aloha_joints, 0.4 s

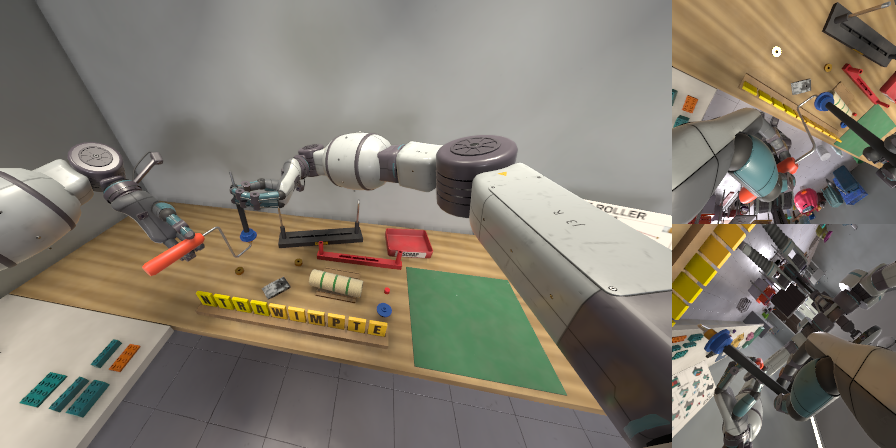R joints 114 14 -106 58 8 98 -23, 711 164 1166, -24 96 12, -97 -22 -12, 9, tips 21 41 154, 30 71 155, 5 69 154. L joints 91 59 -62 90 128 -104 87, 610 263 1112, -63 -78 -7, -5 -5 100, 21, tips 22 -36 153, 30 -77 154, 6 -77 154. Torso joints 475. Base. Camera 204 -11 1449, 78 -10 -62, -13 -99 0
[1.587, 1.038, -1.088, 1.562, 2.237, -1.813, 1.523, 0.17, 0.022, -0.036, 0.153, 0.030, -0.077, 0.154, 0.006, -0.077, 0.154, 1.985, 0.245, -1.845, 1.013, 0.141, 1.703, -0.395, 0.08, 0.021, 0.041, 0.154, 0.030, 0.071, 0.155, 0.005, 0.069, 0.154, 0.475, 0.000, 0.000, 0.000]

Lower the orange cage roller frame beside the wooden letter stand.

[1.587, 1.038, -1.088, 1.563, 2.239, -1.813, 1.525, 0.05, 0.027, -0.067, 0.142, 0.029, -0.056, 0.146, 0.006, -0.067, 0.150, 1.980, 0.244, -1.845, 1.011, 0.137, 1.705, -0.399, 0.10, 0.021, 0.039, 0.154, 0.030, 0.072, 0.155, 0.005, 0.070, 0.154, 0.475, 0.000, 0.000, 0.000]
